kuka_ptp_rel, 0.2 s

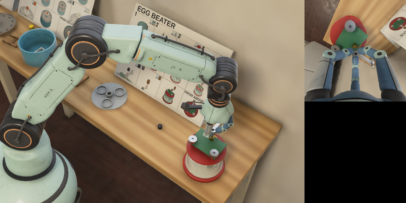R joints 55 26 80 11 69 -65, 330 -437 174, 5 2 -100, 99 12 5, 13, tips 0 -14 144, 13 8 144, -12 7 144. Torso joints 249. Base. Camera -356 -758 1170, 50 41 -76, 63 -78 0

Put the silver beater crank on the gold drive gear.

PTP_REL {A1 -0.18, A2 0.54, A3 1.09, A4 0.11, A5 -1.63, A6 -0.16}
GRIP(0.4)
